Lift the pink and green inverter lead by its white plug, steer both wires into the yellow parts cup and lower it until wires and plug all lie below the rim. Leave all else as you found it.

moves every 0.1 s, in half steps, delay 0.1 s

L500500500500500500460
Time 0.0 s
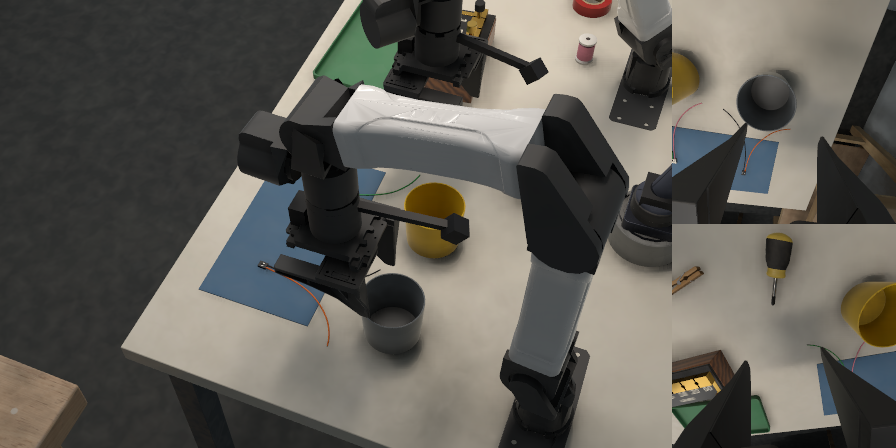C552 R538722466502600501461502408075 L506720394501600500460501408075

R502500506 L496502514500500500460
R506500516 L488506533501500502462
R514500533 L479512559
R521498547 L471518584503500503500
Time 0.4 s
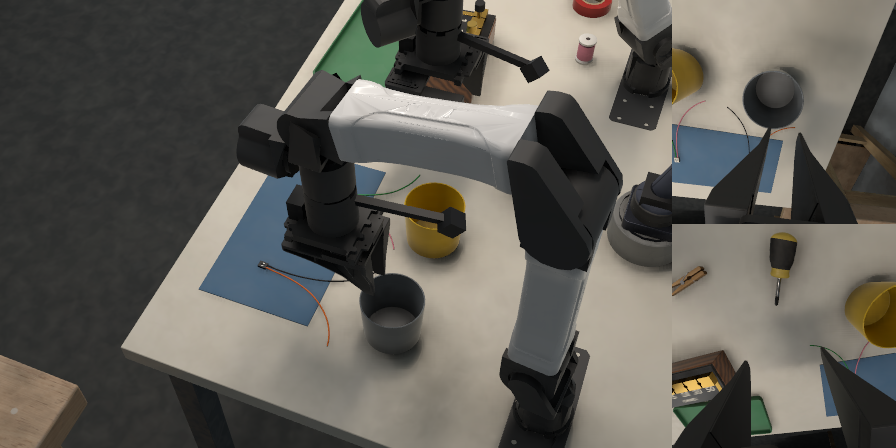C552 R539723468503600501461502408075 L505721398501600501460501408028

R522498552 L465518599503500503500
R520498549 L467516598503500503500
R515498540 L470514592503500503500
R513498531 L474514584503500503500
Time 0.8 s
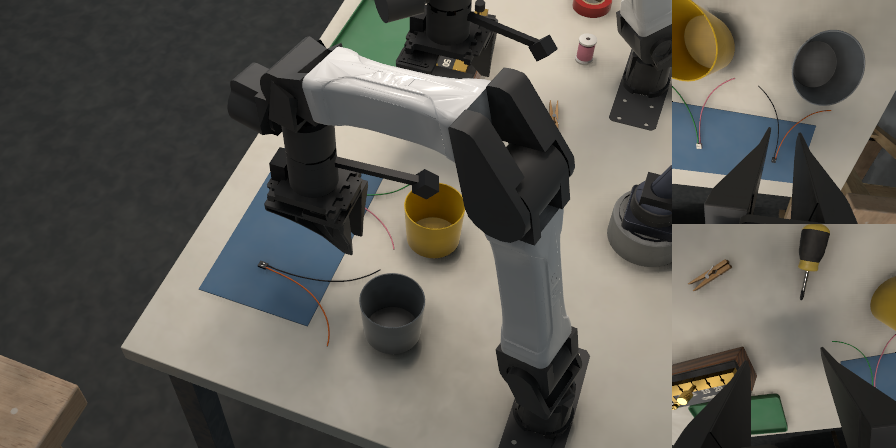C552 R543723478503600501461502408075 L499724417499600502460501408028

R507498518 L477514576
R503500510 L479514572501500502500
L481512568501500502500
L483512561500500503500
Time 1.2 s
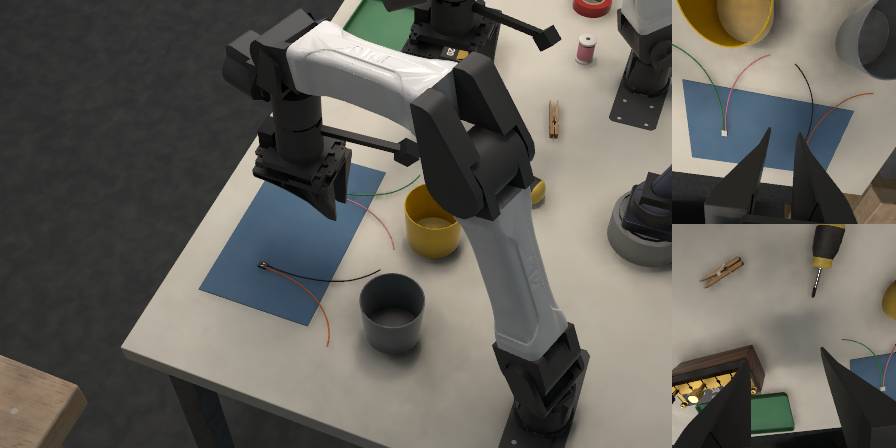C552 R544723481503600501461502408075 L494727432497600504460502408028

L482512557500500503500
R498498501 L484516552
L484518550501500502500
L484518547
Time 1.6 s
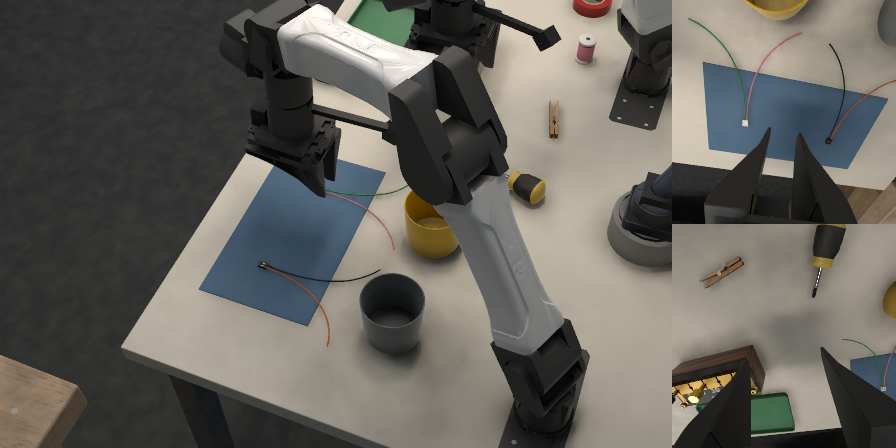C552 R545723480504600501461502408075 L491729442495600505460503408028

L484520547500500503500
L484524550
L485534548500500503500
L485546548
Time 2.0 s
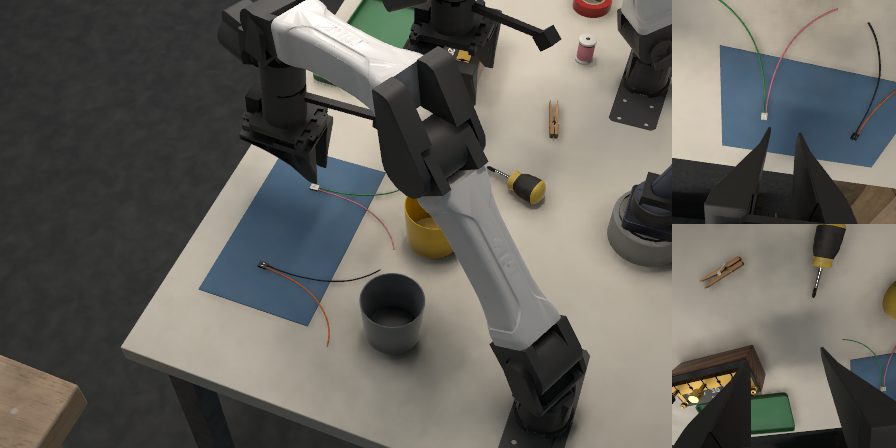C552 R545723481503600501461502408075 L488732452494600506460503408028

L489548537500498503500
L489540530
L491524518500500503500
hold
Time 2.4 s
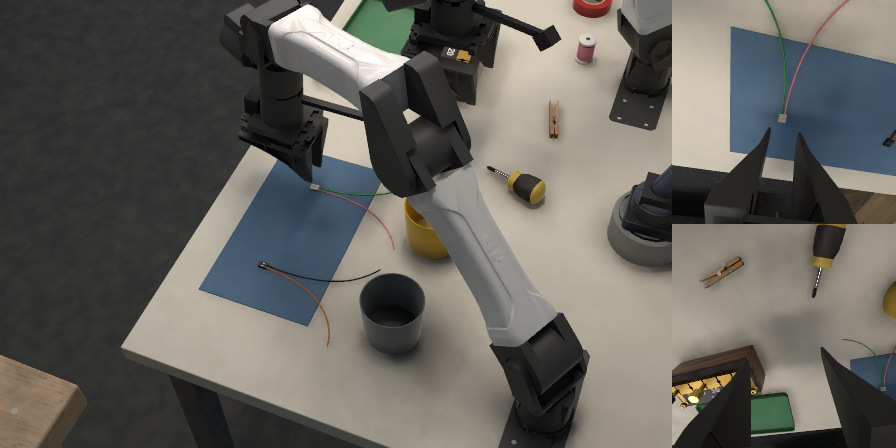C552 R545723481503600501461502408075 L485741460492599507461503408028

hold
L498506501
L498518501500498500500
L500532500498496501500
L503542497497496500500
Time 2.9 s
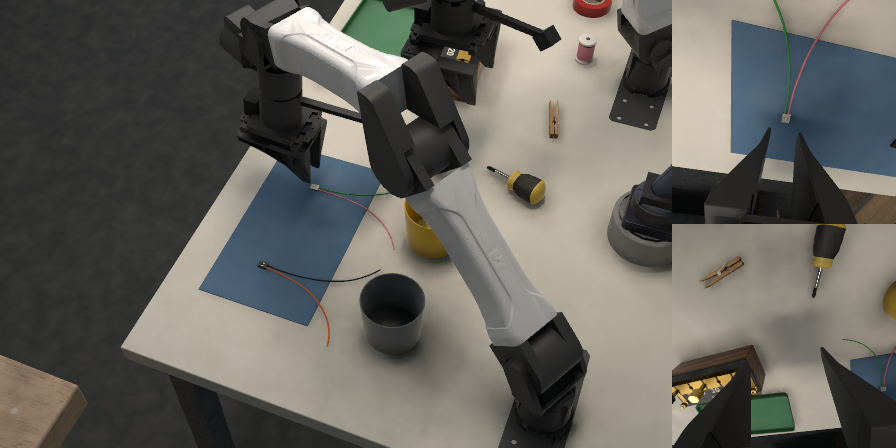C552 R545723481503600501461502408075 L485743461491599508461504408028

L501540494500496500500
L502534499501496502500
L500528497
hold
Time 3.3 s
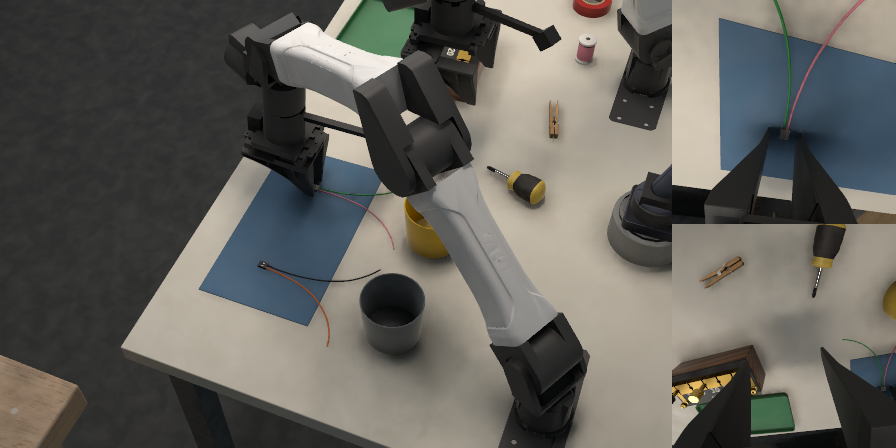C552 R545723481503600501461502408075 L485749460491599507463503407028

L502524499
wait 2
L497522497499498498479
hold
L500524497
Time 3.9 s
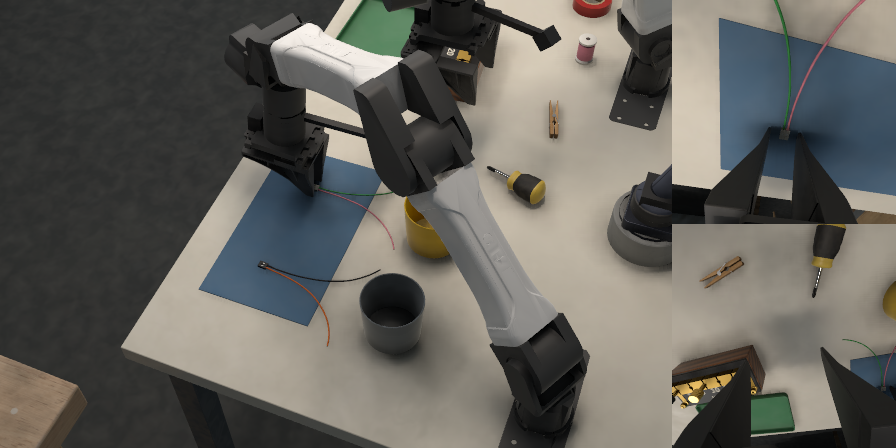C552 R545723481503600501461502408075 L485749460491599508463504407021

L500524497497498500497
hold
hold
L501500494498498504500
L504474492501498507500
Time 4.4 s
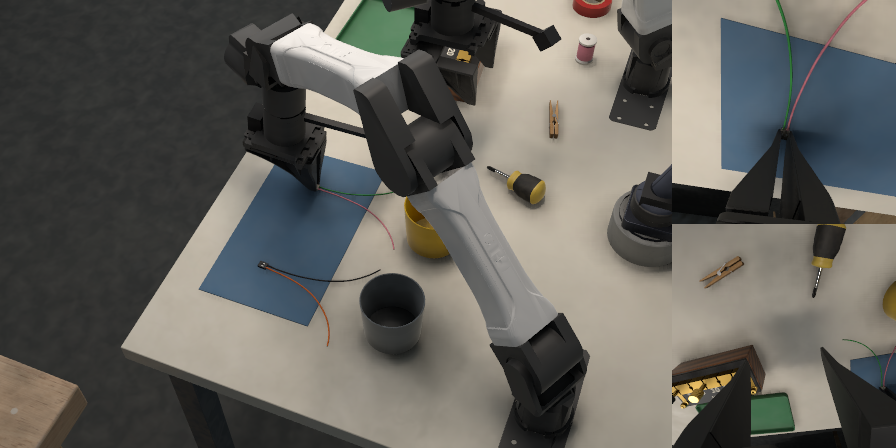C552 R545723481503600501461502408075 L485749460491599508463504407008

L506436492504500515500
R498498501 L510398497511500522500
L516376494514500527500
L520372489513500528500
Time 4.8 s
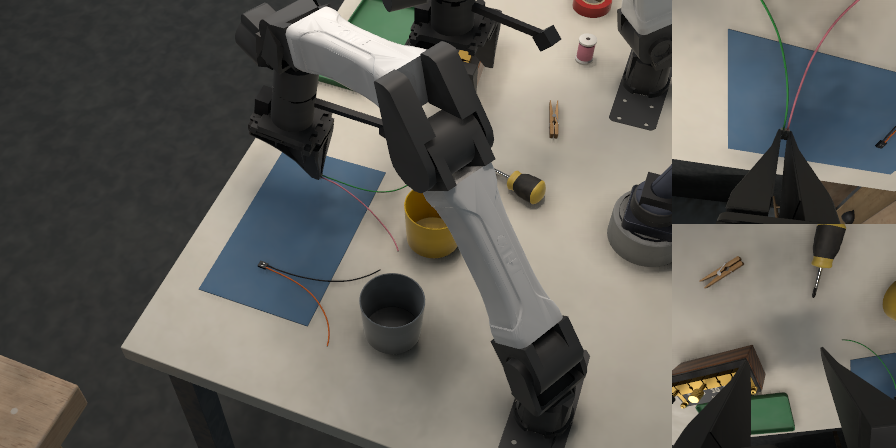C552 R545723480503600501461502408075 L488736458482598510463503407008

L524376485512502527500
L527382483510502525500
L529386479510500525500
L534384475509500526500
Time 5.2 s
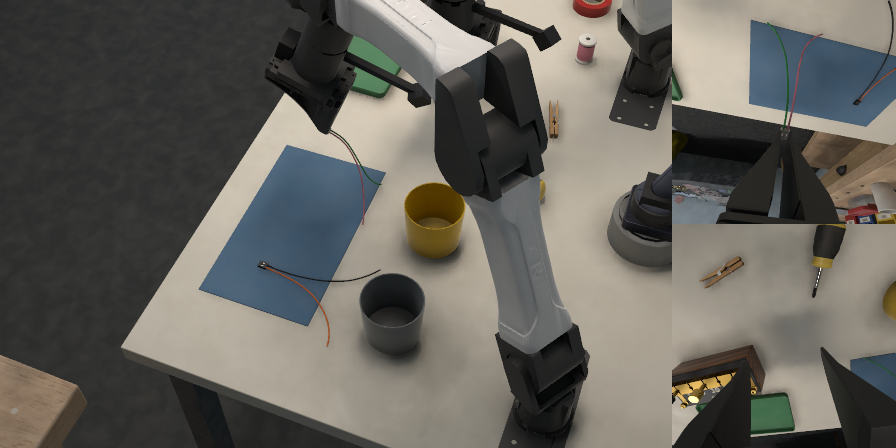C552 R545723481503600501461502408075 L492712456465592519462504408008

L544392469509500526500
L555406463510500525500
L558436460509500521500
L556468461507500515500
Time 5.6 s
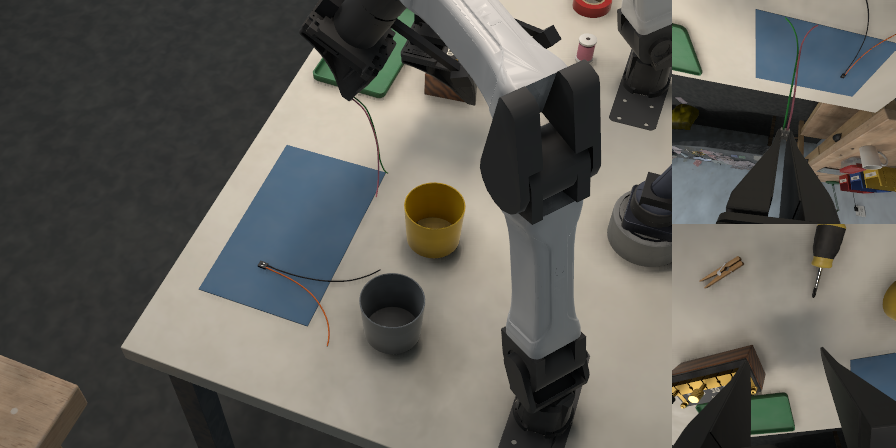C552 R545723481503600501461502408075 L501693450450583525460504408008

L552492465506500511500
L550500466505500509500
L545500470504500507500
L539500475504498507500
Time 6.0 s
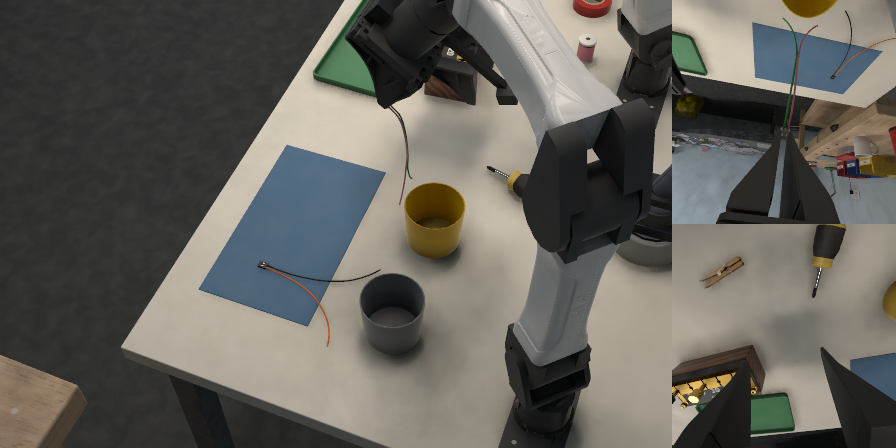C552 R545723481503600501461502408075 L511691444445579528460504409008

L532500482
L525500487504500505500
hold
L505500496
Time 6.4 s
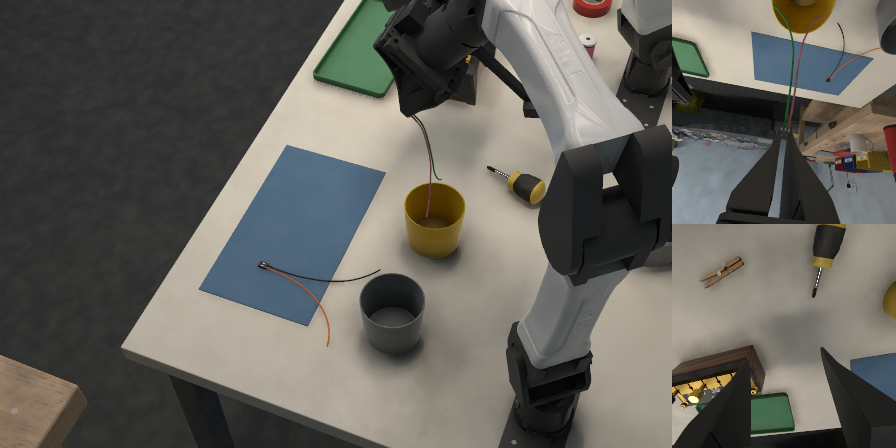C552 R545723481503600501461502408075 L518691440442576529460504409008

hold
hold
hold
hold
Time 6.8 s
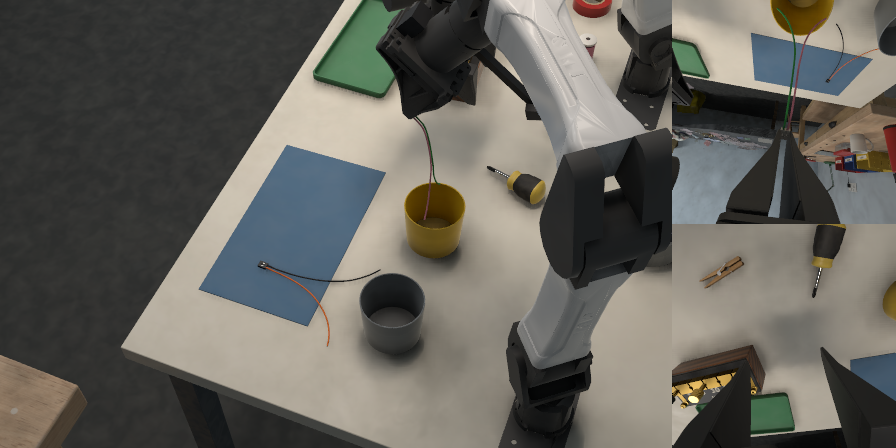C552 R545723481503600501461502408075 L518691440442576529460504409008

hold
hold
hold
hold
